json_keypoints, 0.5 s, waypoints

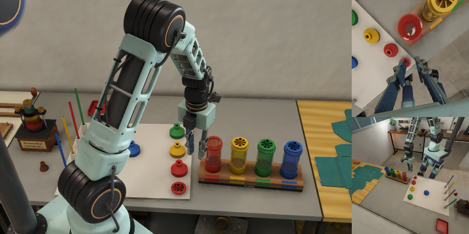R 452 59 172, 0 0 -100, 15 -99 0, 27. Base. Camera -258 -501 1058, 57 52 -64, 65 -76 -3
{"arm": {"points": [452.2, 58.7, 292.5, 448.6, 82.2, 172.5, 455.8, 36.1, 172.4]}, "base": [0.0, 0.0, 0.000]}

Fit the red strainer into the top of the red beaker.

{"arm": {"points": [398.7, 89.9, 193.9, 394.7, 113.1, 73.9, 403.1, 67.1, 73.9]}}
